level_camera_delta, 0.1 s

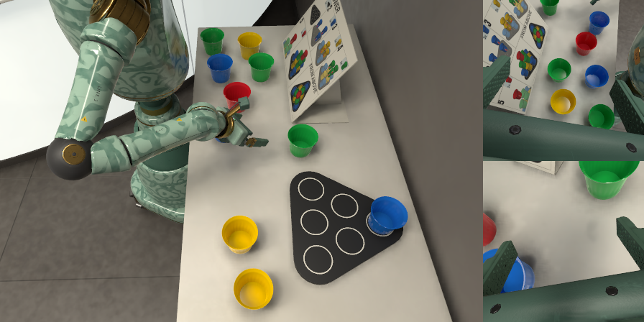R 19 773 622, 56 69 45, 62 0 -79, 110. L 36 455 1152, 11 65 -76, -99 11 -4, 110. Base. Camera 899, -1 83 55, 100 1 0

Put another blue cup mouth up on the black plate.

R501493515499490502500 L500500500 B500500500
